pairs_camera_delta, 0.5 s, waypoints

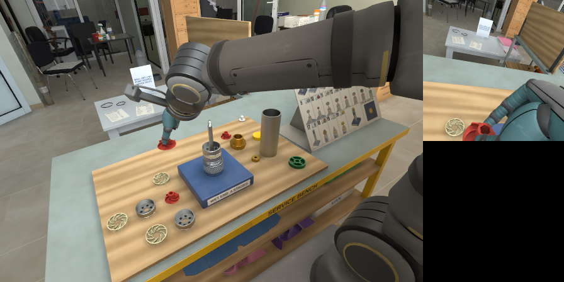R -98 -10 490, -36 77 53, 5 -56 83, 4, tips 13 26 104, 14 49 106, 6 37 53. Base. Camera 1273, -7 -83 -56

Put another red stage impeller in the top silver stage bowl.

position x=+95 y=-69 z=+72 rotation rx=+0.0 ry=+1.3 rz=+0.5 grip=-4 thumb thumb_x=+1 thumb_y=+10 thumb_z=-3 index index_x=+2 index_y=-10 index_z=-3 middle middle_x=+0 middle_y=+0 middle_z=+0 | base forward=+0 left=+0 turn_left=+0.0
